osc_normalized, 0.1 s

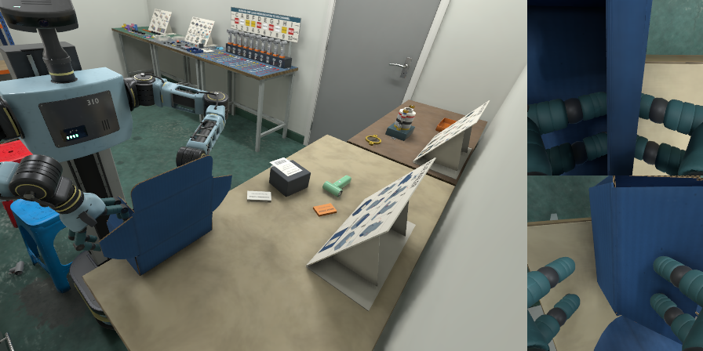R 478 -120 929, 1 37 -93, 3 93 37, 63, tips 18 -40 125, 19 39 125, -19 40 124, -19 -40 124. L 482 131 816, 0 0 -100, 1 100 0, 4, tips 19 11 107, 19 -9 105, -19 -9 105, -19 10 106. Base. Camera 1045 -247 1460, -50 64 -58, 75 65 7

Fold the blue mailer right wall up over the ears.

[0.001, 0.036, -0.029, -0.012, -0.001, 0.001, -0.16, 0.000, 0.000, 0.000, 0.000, 0.000, 0.000, 0.000, 0.000, 0.000, 0.000, 0.000, 0.000, 0.000, 0.000, 0.000, 0.000, 0.000, 0.000, 1.00, 0.000, 0.000, 0.000, 0.000, 0.000, 0.000, 0.000, 0.000, 0.000, 0.000, 0.000, 0.000, 0.000, 0.000, 0.000]
